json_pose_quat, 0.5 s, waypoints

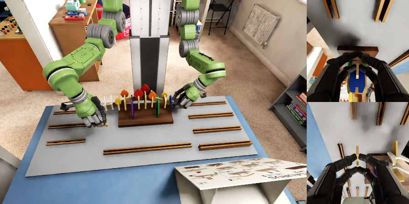R 574 -273 143, 0 25 -97, -100 0 0, 0, tips 19 -8 145, 18 7 146, -18 4 146, -18 -5 145. L 456 86 82, 0 -58 -82, 100 0 0, 0, tips 19 5 147, 18 -8 146, -18 -9 147, -18 9 146. Base. Camera 987 -115 698, -67 10 -74, 11 99 4
{"right": {"position": [0.574, -0.273, 0.143], "rotation": [0.089, -0.703, 0.700, 0.090], "gripper": 0.000, "thumb": [0.019, -0.008, 0.145], "index": [0.018, 0.007, 0.146], "middle": [-0.018, 0.004, 0.146], "ring": [-0.018, -0.005, 0.145]}, "left": {"position": [0.456, 0.086, 0.082], "rotation": [0.213, 0.674, 0.674, -0.214], "gripper": 0.000, "thumb": [0.019, 0.005, 0.147], "index": [0.018, -0.008, 0.146], "middle": [-0.018, -0.009, 0.147], "ring": [-0.018, 0.009, 0.146]}, "base": [0.000, 0.000, 0.000]}

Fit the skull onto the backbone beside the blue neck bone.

{"right": {"position": [0.531, -0.096, 0.204], "rotation": [0.085, -0.706, 0.696, 0.100], "thumb": [0.019, 0.016, 0.130], "index": [0.018, -0.028, 0.121], "middle": [-0.018, -0.030, 0.120], "ring": [-0.018, 0.029, 0.121]}, "left": {"thumb": [0.019, 0.002, 0.145], "index": [0.018, -0.004, 0.144], "middle": [-0.018, -0.004, 0.144], "ring": [-0.018, 0.004, 0.145]}}
